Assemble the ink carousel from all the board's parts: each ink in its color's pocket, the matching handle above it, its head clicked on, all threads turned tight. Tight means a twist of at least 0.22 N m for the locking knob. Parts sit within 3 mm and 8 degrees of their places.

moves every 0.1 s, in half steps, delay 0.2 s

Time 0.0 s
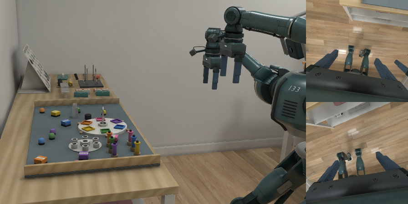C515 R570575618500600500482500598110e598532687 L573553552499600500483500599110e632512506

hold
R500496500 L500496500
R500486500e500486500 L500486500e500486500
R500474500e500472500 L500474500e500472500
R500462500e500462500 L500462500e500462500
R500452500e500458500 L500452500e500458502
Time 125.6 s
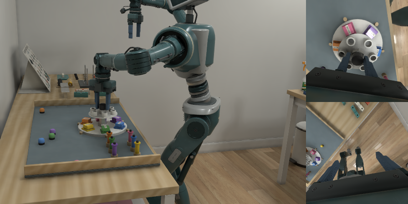C515 R479538747500600500530500595110e536492795 L450606619499600500595501469039e492542557

hold
hold
hold
hold
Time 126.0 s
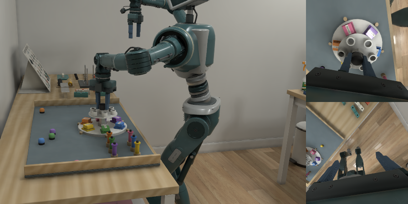C515 R479538747500600500530500595110e536492795 L451606619499600500595501469031e492542557

hold
L498500502500544500500
L498500502500588500500
L498500502500604500500
L498500502500606500500
L498500500500606500500
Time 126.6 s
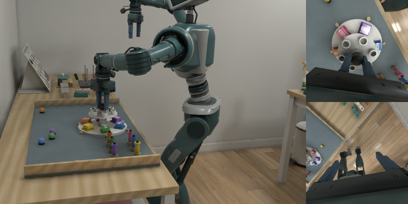C515 R479538747500600500530500595110e536492795 L451606619499600500574501433031e492542557

L498500500500606500500
L498500500500606500500
L498500500500604500500
L498500500500604500500
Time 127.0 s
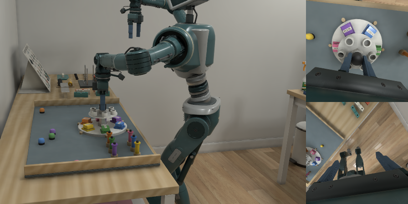C515 R479538747500600500530500595110e536492795 L451606619499600500504500400031e492542557

L498500500500604500500
L498500500500604500500
L498500500500604500500
L498500500500606500500
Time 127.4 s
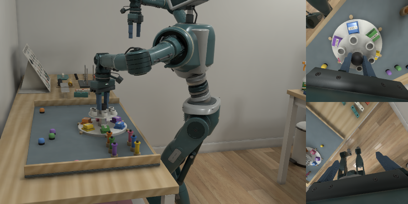C515 R479538747500600500530500595110e536492795 L451606620499600500426499433031e492542557

L498500500500604500500
L498500500500604500500
L498500500500604500500
L498500500498604500500
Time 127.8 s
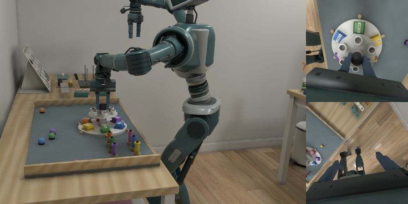C515 R479538747500600500530500595110e536492795 L451606620499600500400499496031e492542557

L498500500498606500500
L498500500500604500500
L498500500500604500500
L498500500500604500500
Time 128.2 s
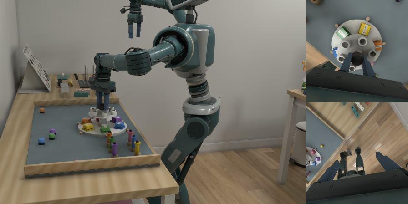C515 R479538747500600500530500595110e536492795 L451606620499600500434499575031e492542557

L498500500500598500500e496494501
L498500500500560500500
L498500500500522500500
hold
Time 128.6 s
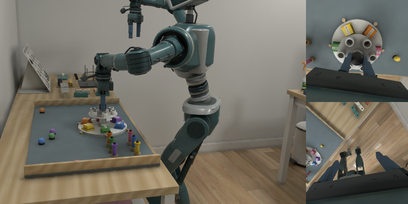C515 R479538747500600500530500595110e536492795 L451606619499600500489500599031e492542557

hold
L498500500500514500490
L498500500500528500500
L498500500500532500500
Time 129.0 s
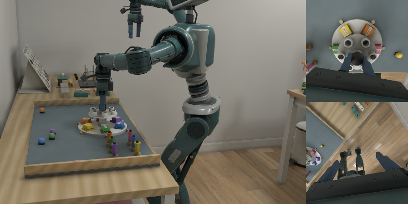C515 R479538747500600500530500595110e536492795 L451606619499600500498500600031e492541557

L498500500500530500500
L498500500500520500500
hold
hold
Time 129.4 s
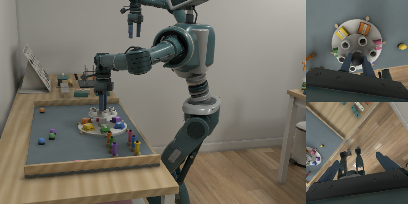C515 R479538747500600500530500595110e536492795 L451606619499600500517500599030e492541557

L498500500500504500511
hold
hold
hold
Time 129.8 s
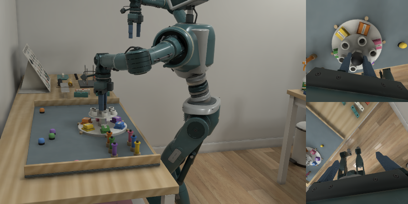C515 R479538747500600500530500595110e536492795 L450606619499600500518500598041e492541557

L500498500
L500484500500496500500
L500468500500490500500
L500454500500482500500
L501444496498476500500
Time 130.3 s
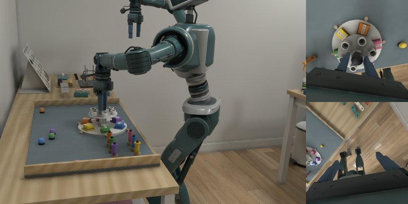C515 R479538747500600500530500595110e536492795 L450604619499600500516500599041e492541557

L502436488500470500500
L505440481500464500500
L510466465500462500500
L513494451500462500500
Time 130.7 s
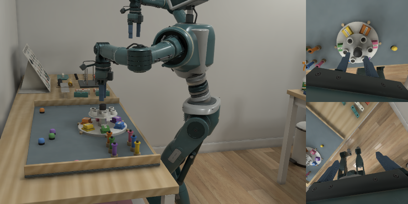C515 R479538747500600500530500595110e536492795 L451591618499600500496500600041e495537555

L514510446500464500500
L514514446500464500500
L513516447500462500500e553476487
L513516447500462500500e550480490
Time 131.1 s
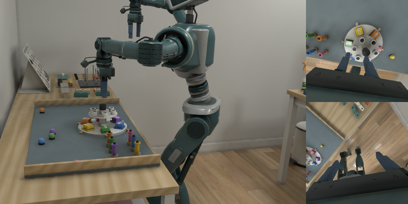C515 R479538747500600500530500595110e536492795 L454589607498600500468500595041e507530552

L513514447500464500500e548476494
L515514448500464500500e545472498
L513514447500462500500
L514516446500462500500
